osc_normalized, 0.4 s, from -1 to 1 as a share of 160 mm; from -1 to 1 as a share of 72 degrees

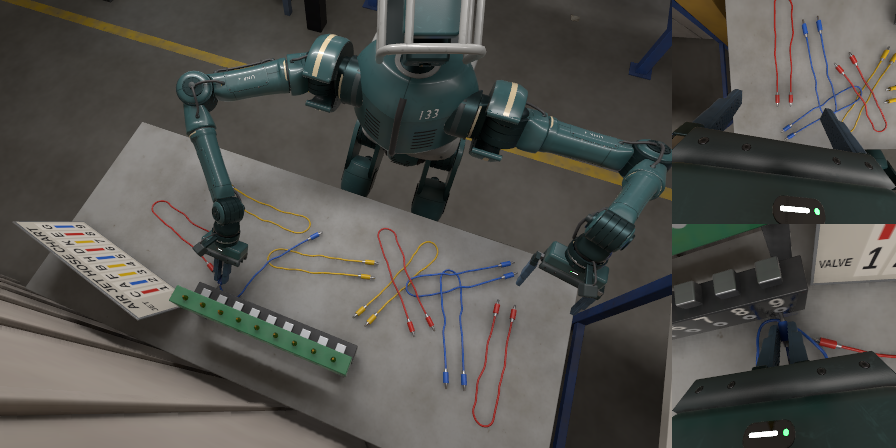R 571 -321 860, 61 -1 -79, -1 -100 1, 13. L 376 427 1038, 35 -5 -93, -19 -98 -1, 110. Base. Camera 744 116 1935, -36 -18 -91, -37 93 -3

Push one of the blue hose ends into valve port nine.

[0.062, -0.001, 0.000, 0.004, -0.006, -0.001, 1.00, 0.000, 0.000, 0.000, 0.000, 0.000, 0.000, -1.00, 0.000, 0.000, 0.000]
